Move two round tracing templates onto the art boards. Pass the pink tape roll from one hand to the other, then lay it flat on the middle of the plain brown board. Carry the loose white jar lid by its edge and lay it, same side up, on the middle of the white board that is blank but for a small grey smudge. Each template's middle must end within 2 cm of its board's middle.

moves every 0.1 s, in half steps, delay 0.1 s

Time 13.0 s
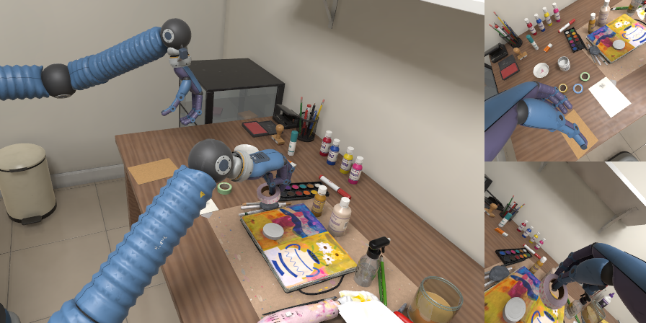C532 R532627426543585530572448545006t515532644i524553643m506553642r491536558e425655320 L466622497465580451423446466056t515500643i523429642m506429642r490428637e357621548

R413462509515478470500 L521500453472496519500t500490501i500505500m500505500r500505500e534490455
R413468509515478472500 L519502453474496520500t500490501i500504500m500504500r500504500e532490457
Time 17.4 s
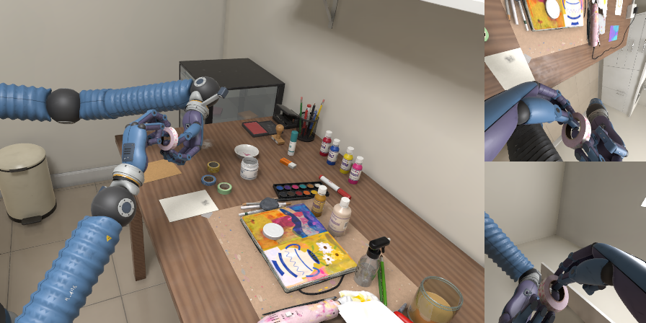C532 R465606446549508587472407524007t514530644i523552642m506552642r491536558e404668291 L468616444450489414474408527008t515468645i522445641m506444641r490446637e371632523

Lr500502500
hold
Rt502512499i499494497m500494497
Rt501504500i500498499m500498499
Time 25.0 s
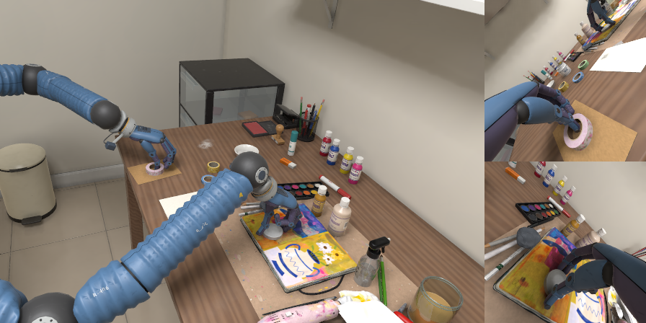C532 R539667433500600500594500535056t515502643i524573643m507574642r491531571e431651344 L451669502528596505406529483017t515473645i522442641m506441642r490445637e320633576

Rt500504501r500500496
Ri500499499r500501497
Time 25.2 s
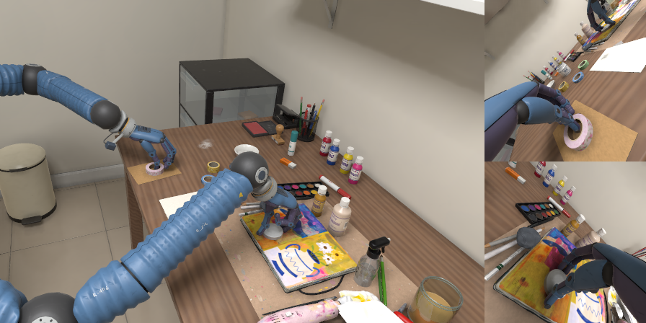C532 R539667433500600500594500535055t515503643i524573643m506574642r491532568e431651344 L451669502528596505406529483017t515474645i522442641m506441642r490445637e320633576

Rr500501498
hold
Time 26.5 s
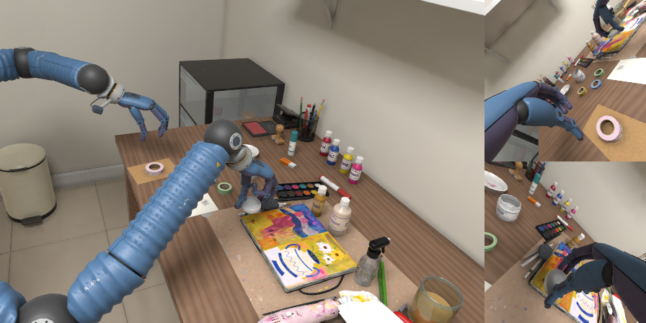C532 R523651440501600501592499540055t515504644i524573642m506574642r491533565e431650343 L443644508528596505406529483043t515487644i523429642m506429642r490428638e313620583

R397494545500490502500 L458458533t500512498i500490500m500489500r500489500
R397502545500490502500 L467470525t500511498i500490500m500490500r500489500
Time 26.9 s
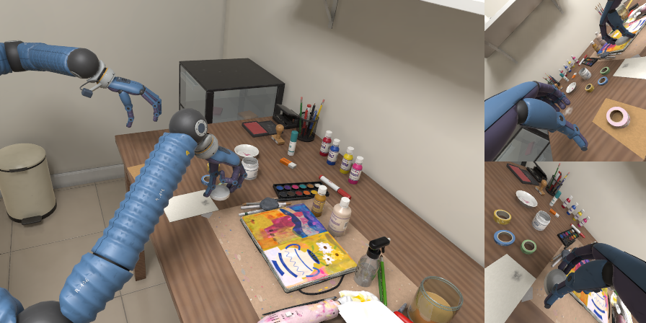C532 R501650450500600500589500546055t515504644i524573642m506574642r491533565e429655343 L434636516528596505406529483072t515502642i523415642m506415642r490414638e303616587

R414536536500492500500
R430546530500492502500
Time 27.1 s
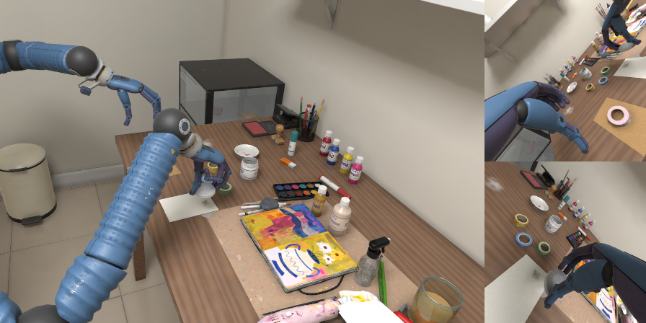C532 R489653455501600500587499549055t515504644i524573642m506574642r491533565e428658343 L433635517528596505406529483079t515506642i523412642m506411642r490410638e302616588

R452550520500492502500
R470546511
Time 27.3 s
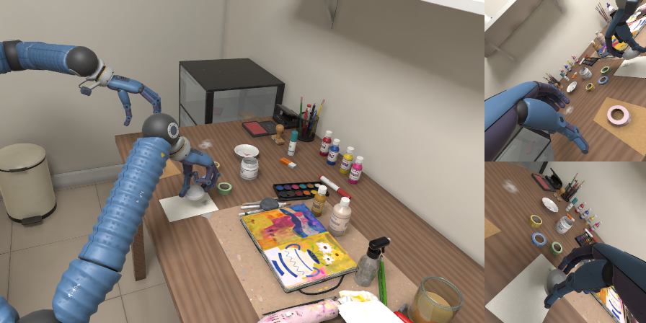C532 R482659458500600500585500552055t515504644i524573642m506574642r491533565e426662343 L433635517528596505406529483080t515506642i523411642m506411642r490410638e302616588

R483540505
R491530503
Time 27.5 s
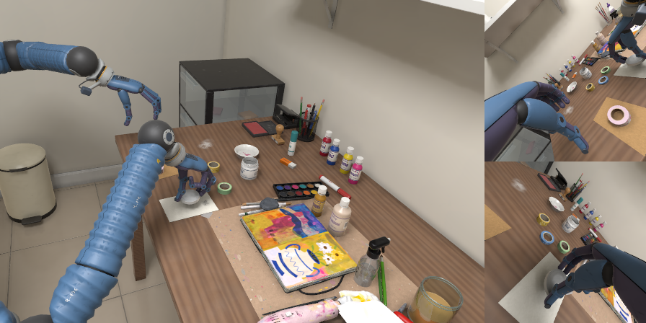C532 R480663459500600500585500553055t515504644i524573642m506574642r491533565e424665343 L433635517528596505406529483080t515506642i523411642m506411642r490410638e302616588

R496522499
R498514498
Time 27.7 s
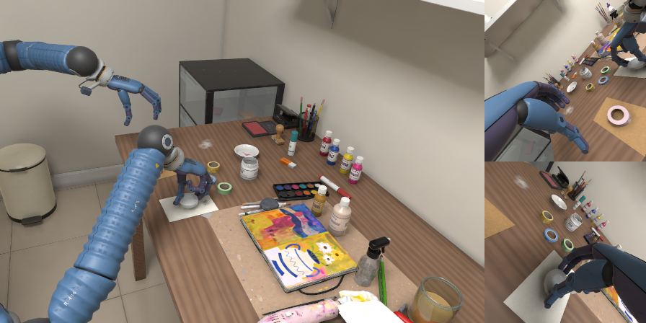C532 R479667460500600500585500553055t515504644i524573642m506574642r491533565e423668342 L433635517528596505406529483080t515506642i523411642m506411642r490410638e302616588

R498508498
hold
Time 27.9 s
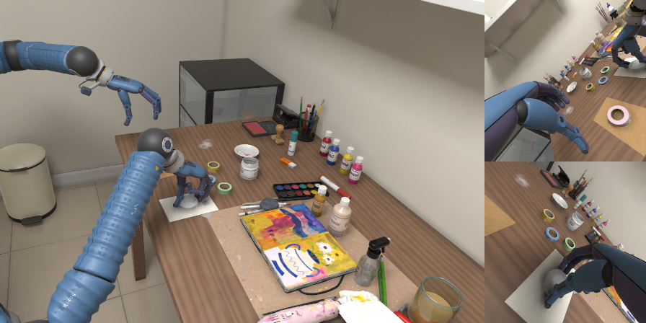C532 R479669460500600500585500553055t515504644i524573642m506574642r491533565e423668342 L433635517528596505406529483080t515506642i523411642m506411642r490410638e302616588

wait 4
L501496496
hold
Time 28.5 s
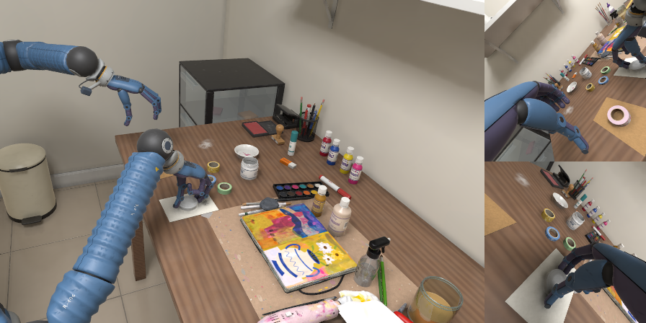C532 R479669460500600500585500553055t515504644i524573642m506574642r491533565e422669342 L433635517528596505406529483080t515506642i523411642m506411642r490410638e302616588

hold
hold
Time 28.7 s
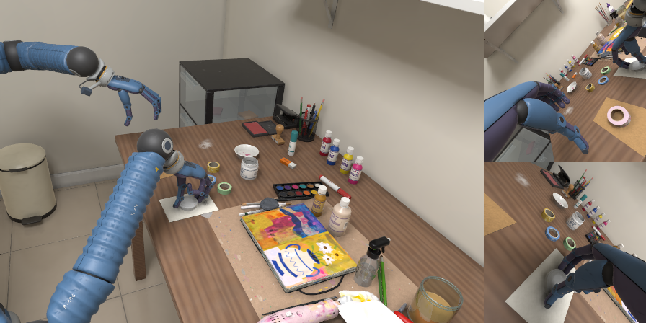C532 R479669460500600500585500553055t515504644i524573642m506574642r491533565e422669342 L433635517528596505406529483080t515506642i523411642m506411642r490410638e302616588

Rt500501500m500499500
Rt499500500i500499500m500499500
Rt500499500i500501500m500501500
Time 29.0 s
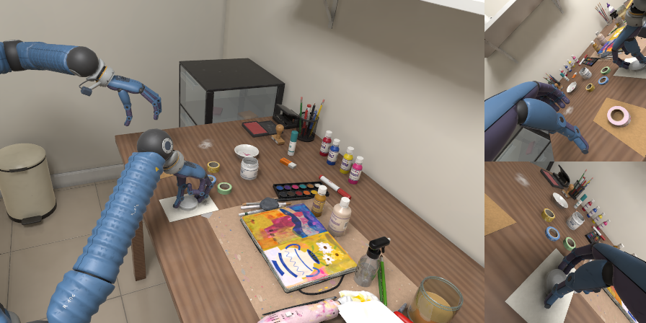C532 R479669460500600500585500553055t515503644i524573642m506574642r491533565e422669342 L433635517528596505406529483080t515506642i523411642m506411642r490410638e302616588

hold
Rt500499500i500502500m500502500
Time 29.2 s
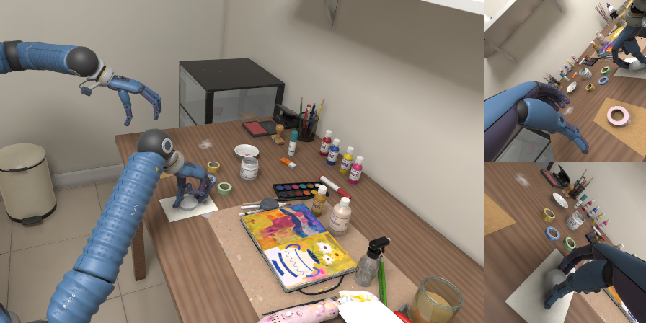C532 R479669460500600500585500553056t514502643i524573642m506574642r491533565e422669342 L433635517528596505406529483080t515506642i523411642m506411642r490410638e302616588

Rt500499500i500502500m500502500
Rt500496499i500506500m500506500r500499502
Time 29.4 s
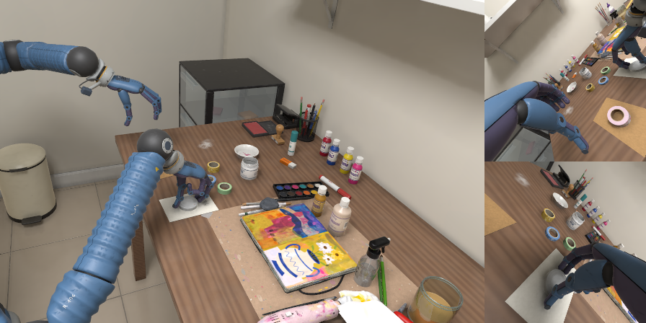C532 R479669460500600500585500553057t514502644i524574642m506575642r491533565e422669342 L433635517528596505406529483080t515506642i523411642m506411642r490410638e302616588

Rt500497499i500507500m500506500r500499504
Rt501499499r500499504
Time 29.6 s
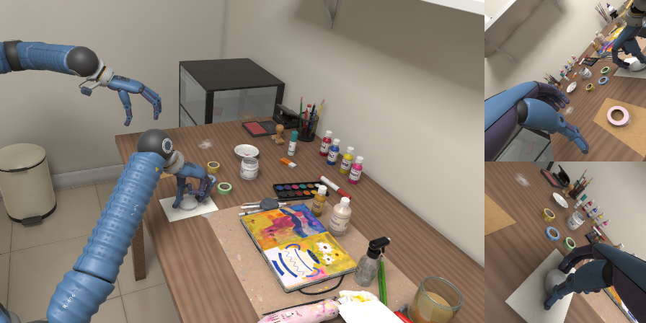C532 R479669460500600500585500553061t514501643i524577642m506577642r491532565e422669342 L433635517528596505406529483080t515506642i523411642m506411642r490410638e302616588

Rt501501500r500500503
R498488498t500498500i500504501m500504500
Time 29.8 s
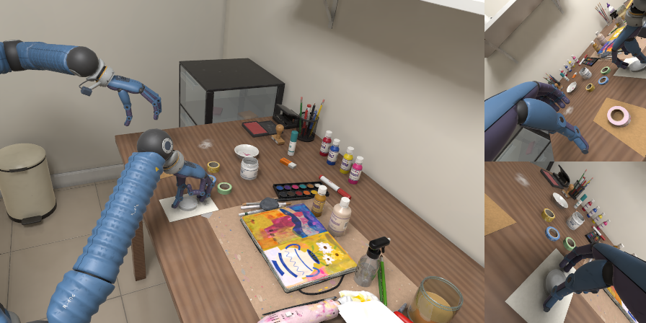C532 R479669460500600500585500553067t515499643i524581642m506581642r491532569e422669342 L433635517528596505406529483080t515506642i523411642m506411642r490410638e302616588

R498474498t500496499i500505500m500505499r500500501
R497450493m500504500
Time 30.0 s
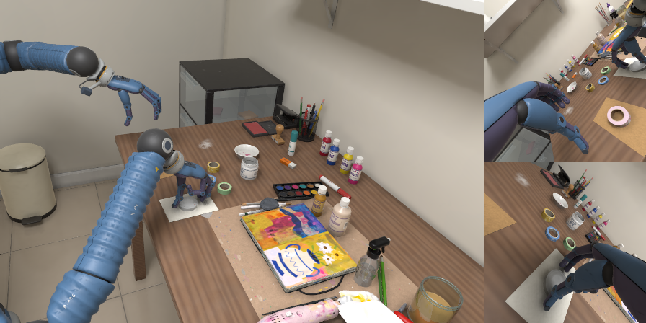C532 R479669460500600500585500553067t515500643i524582642m506582642r491532570e423669342 L433635517528596505406529483080t515506642i523411642m506411642r490410638e302616588

R496426489
R494408477t500497499i500502500m500503500e522460500
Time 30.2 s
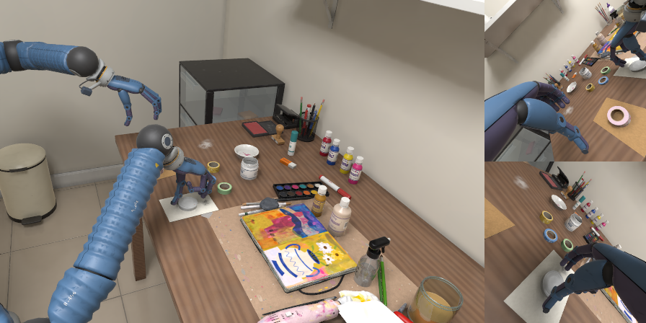C532 R479665459500600500585500553074t515497642i524586642m506586642r491532570e424667342 L433635517528596505406529483080t515506642i523411642m506411642r490410638e302616588

R490400464t500494499i500505500m500505500e522456490
R488404451e518460481 L498496498
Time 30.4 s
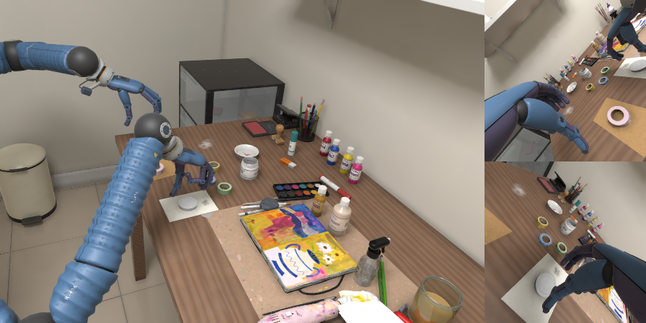C532 R478658458500600500585500553075t515497642i524587642m506587642r491532570e426663342 L433635517528596505406529483080t515506642i523411642m506411642r490410638e302616588

R487416447
R489438449
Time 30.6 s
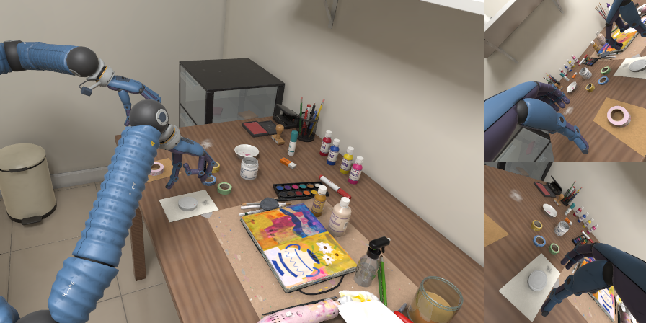C532 R477645453500600500585500553084t515492641i524591642m506591642r491532570e428658340 L433635517528596505406529483080t515506642i523411642m506411642r490410638e302616588

R489456459
R492474474
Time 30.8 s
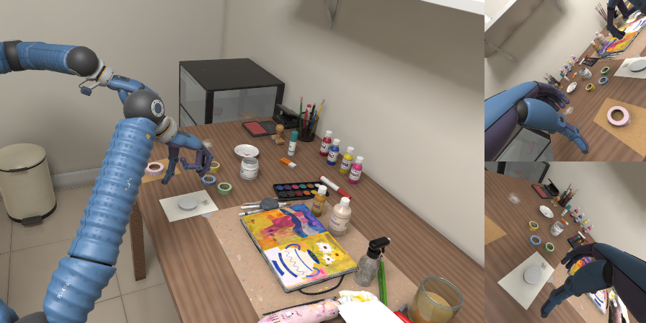C532 R476639447500600500585499553085t515491641i524591642m506591642r491532570e429655337 L433635517528596505406529483080t515506642i523411642m506411642r490410638e302616588

R496486487
hold
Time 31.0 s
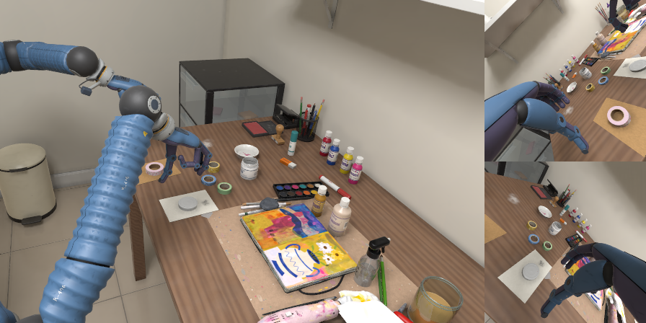C532 R475636444500600500585500553085t515491641i524591642m506591642r491532570e429654335 L433635517528596505406529483080t515506642i523411642m506411642r490410638e302616588

hold
hold
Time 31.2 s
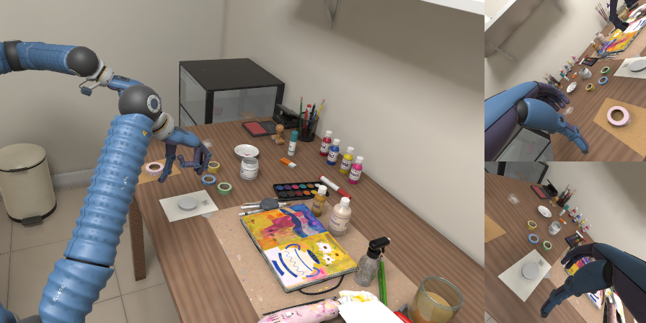C532 R475635444500600500585500553085t515491641i524591642m506591642r491532570e429654335 L433635517528596505406529483080t515506642i523411642m506411642r490410638e302616588

hold
hold
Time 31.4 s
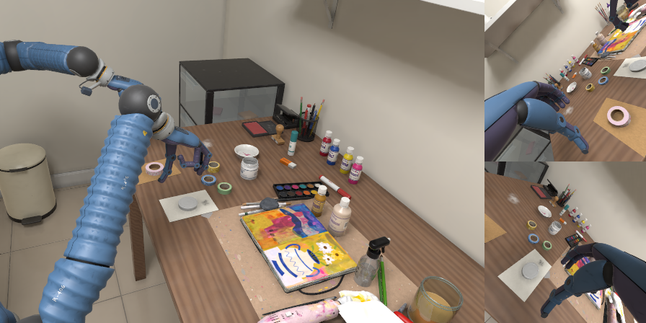C532 R475635444500600500585500553085t515491641i524591642m506591642r491532570e429654335 L433635517528596505406529483080t515506642i523411642m506411642r490410638e302616588

hold
hold
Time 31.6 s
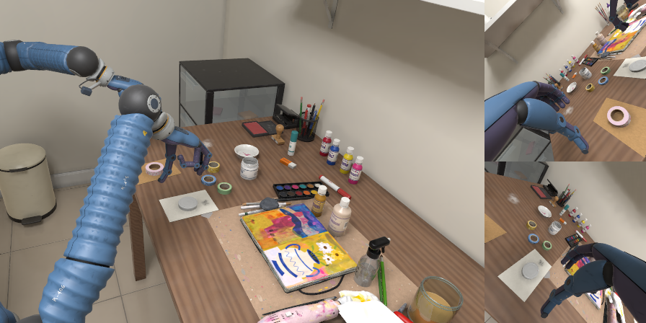C532 R475635444500600500585500553085t515491641i524591642m506591642r491532570e429654335 L433635517528596505406529483080t515506642i523411642m506411642r490410638e302616588

hold
hold
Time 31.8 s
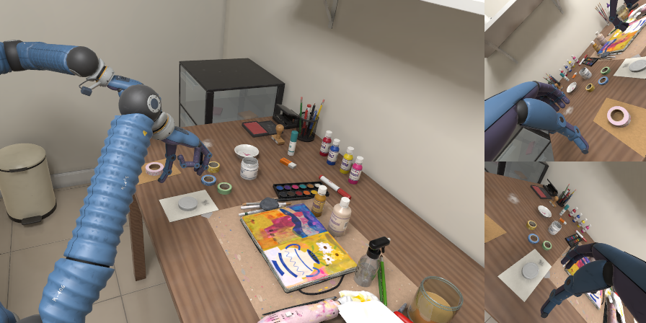C532 R475635444500600500585500553085t515491641i524591642m506591642r491532570e429654335 L433635517528596505406529483080t515506642i523411642m506411642r490410638e302616588

done
